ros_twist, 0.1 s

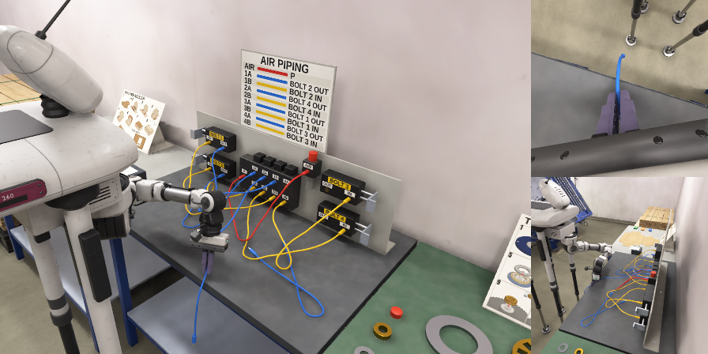R 475 -112 875, -28 -15 -95, -49 87 1, 5. Base. Camera -150 -853 1705, 69 57 -46, 65 -76 4

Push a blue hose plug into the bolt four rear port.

twist: {linear: {x: 0.021, y: -0.008, z: 0.086}, angular: {x: 0.00, y: 0.02, z: 0.07}}
gripper: {position: 0.001}
cmd_vel: {linear: {x: 0.000, y: 0.000}, angular: {z: 0.00}}
